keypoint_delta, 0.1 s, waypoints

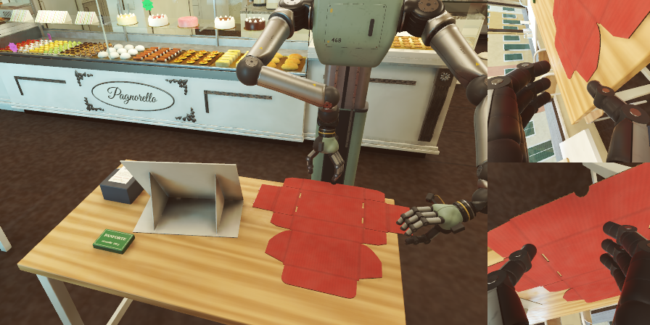R 280 771 1081, -3 97 -25, 84 -11 -53, 84, tips 0 -51 145, 23 50 147, 0 50 147, -23 50 147. L 456 743 728, -91 40 -13, 40 92 5, 46, tips 0 33 145, 23 -31 147, 0 -31 147, -23 -31 147. Base. Camera 1642, -2 55 83, 100 3 0

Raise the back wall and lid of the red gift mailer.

R518498510486497503501507509t500500501i500500500m500500500r500500500 L500500501501505500497497500t500500500i500500500m500500500r500500500 B500500500
